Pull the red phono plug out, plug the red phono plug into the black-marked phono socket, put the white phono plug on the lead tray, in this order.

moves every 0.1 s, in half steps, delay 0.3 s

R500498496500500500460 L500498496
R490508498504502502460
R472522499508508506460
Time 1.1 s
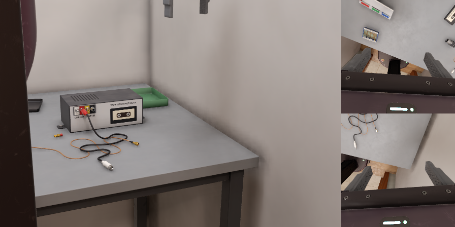C518 R511537545500600500572500569110e497452469 L336536477500600500573500569110e329458402

R454536498510510510500
R442548500512510510500
R432556501512510508469
R424560501512510508500
R422564501512510508500
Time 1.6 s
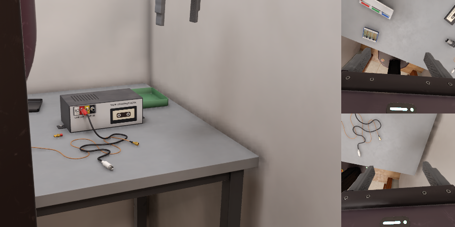C518 R502545546494600507577500564084e505457465 L336535477500600500573500569110e329458402

R424564501512510508500
R424562501514510509500
R424562501514510509500
R424562499514512509500
R426562499514512509500
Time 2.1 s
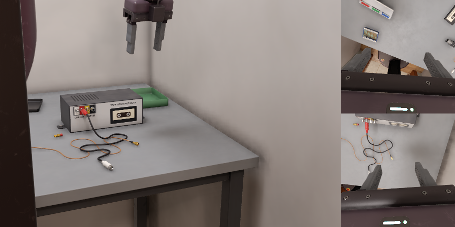C518 R481563547488598519583500556068e513469466 L336536477500600500573500569110e329458402

R426562501512510508500
R428562501512510508500
R434556502514510507500
R442548500514510507500
R452538500514510507500
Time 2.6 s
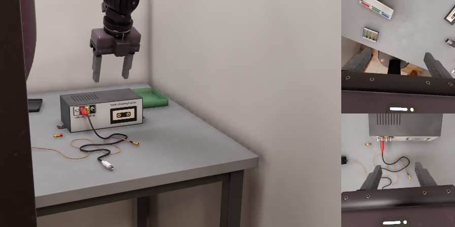C518 R460581548483593531588500547068e513480474 L336536477500600500573500569110e329458402

R460530499514510507500
R474518499512508504500
hold
hold
hold
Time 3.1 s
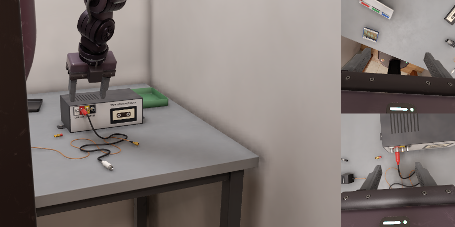C518 R448591548481588544592500539068e511488480 L336536477500600500573500569110e329458402

L500500496
hold
R500496496
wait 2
R500500498500500500460
R498512504500498500460
R496526512500498500460
R493534516
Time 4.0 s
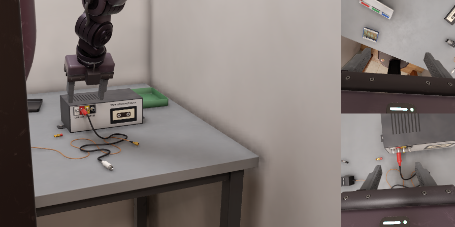C518 R448591548481588544592500539068e511488480 L336536477500600500573500569110e329458402

R493536516
R495534514502498500466
R495532514
R496526512
R498520508
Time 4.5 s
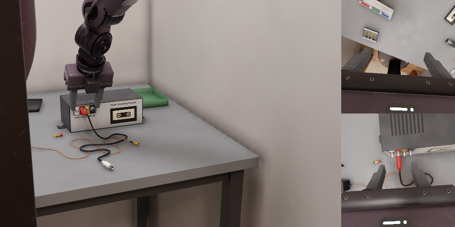C518 R446600552481588544592500540038e509495485 L336536477500600500573500569110e329458402

R500510504
hold
hold
R500496496500500500474
hold
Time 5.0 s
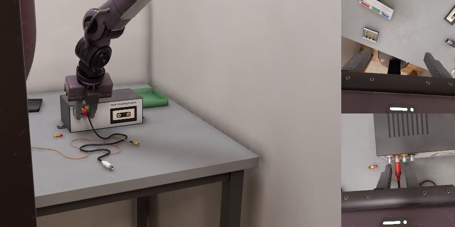C518 R446605555480588544592500540026e507499487 L336536477500600500573500569110e329458402

hold
hold
hold
hold
hold
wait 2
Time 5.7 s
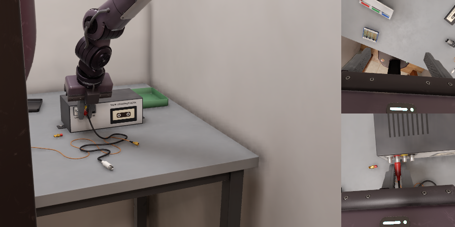C518 R445605555480588544592500540010e507499487 L336536477500600500573500569110e329458402

hold
R502498494
R504498488
R507498482
R509498474
R511498466
R513498464
R515496475
R516498493
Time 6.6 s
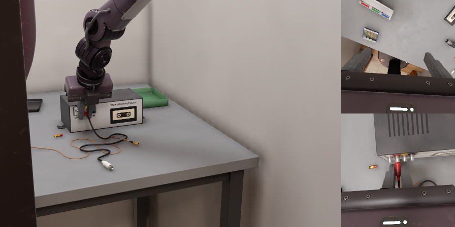C518 R446605554480587545592500540010e508496486 L336536478500600500573500569110e329458401

R518502505
R522500511
R520498511
R516496509
R510496508
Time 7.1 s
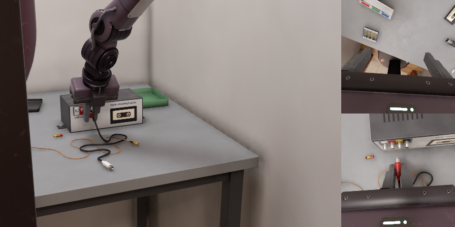C518 R451606551480588544592500540010e509493484 L336536477500600500573500569110e330458402

R504496506
R500498504
hold
hold
hold
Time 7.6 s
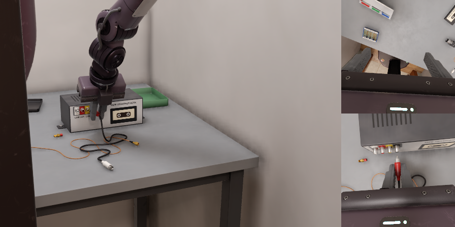C518 R454605554480588544591500540010e509493485 L336536477500600500573500569110e329458402

R498496500
R496498506
R496498508
R496498508
hold
R498496500
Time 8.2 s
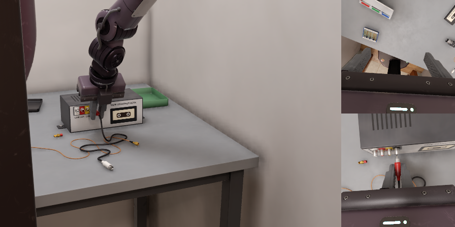C518 R453605555480588544592500540010e509495485 L336536477500600500573500569110e329458402

hold
hold
R496498504
R494498510
R493496514
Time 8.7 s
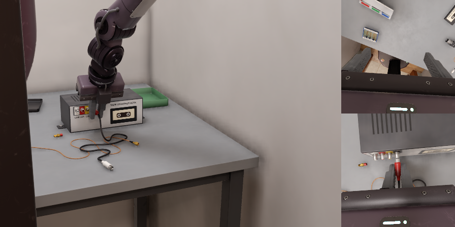C518 R453605556481588544592500540010e509495485 L336536477500600500573500569110e329458402

R491498518
R491498520502500500500
R491498518
R494498512
R498498506
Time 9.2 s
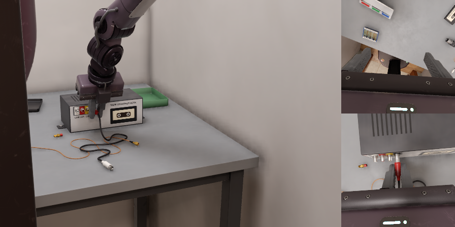C518 R452605557481588543591500540010e508497486 L336535476500600500573500569110e330458402

R500498498
R502498492
hold
R500498492
hold
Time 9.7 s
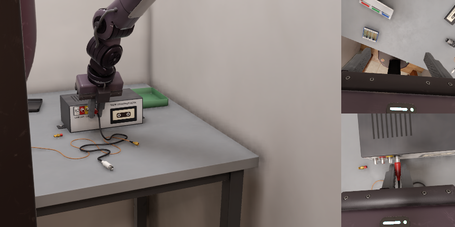C518 R452605558481588544592500540010e508496486 L336536477500600500573500569110e330458402

hold
R500498494500498500529
hold
R500498496
hold
R500496496
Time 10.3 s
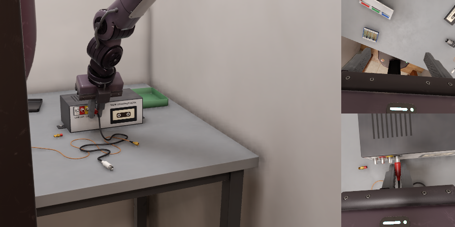C518 R452605558480588544591500541010e508496486 L336536477500600500573500569110e329458401

R500494496
R502474492
R507452484
R511438462494498498500
R516438439488496496500
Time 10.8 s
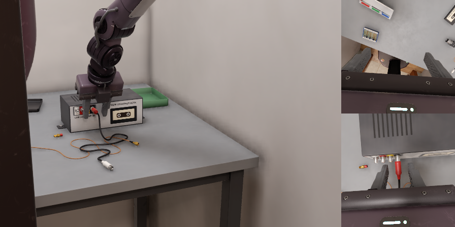C518 R452603557480588544591500541039e509495485 L336536477500600500573500569110e329458402

R521462415484494491500
R524492395480492491500
R526510387478492491500
R528514387478492489500
R528516389478490487500
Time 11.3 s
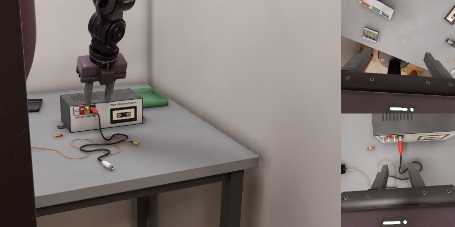C518 R457592539484593533589500545039e512481476 L336536477500600500573500569110e329458402

R526516391478490487500
R524520401478492489500
R521524417480492489500
R516530441480490487500
R509532460480492487500
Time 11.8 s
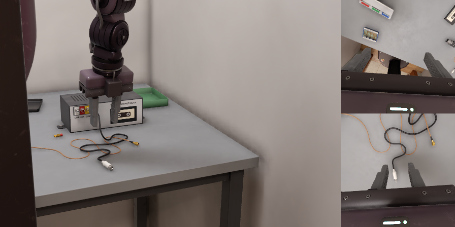C518 R464597510492599513585500552039e512473471 L336536477500600500573500569110e330458402

R505520480488496494500
R502506494496498498500
hold
hold
R498518498500500500490
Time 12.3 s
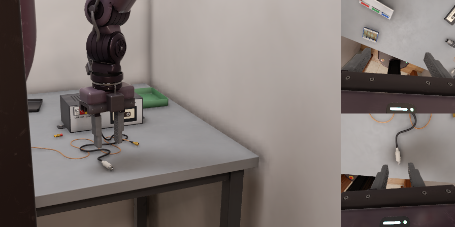C518 R467603502500600500582500557039e511478476 L336536477500600500573500569110e330458402

R498540500500498500500
R498548502
R498546502502498498500
R498538498
R500528496
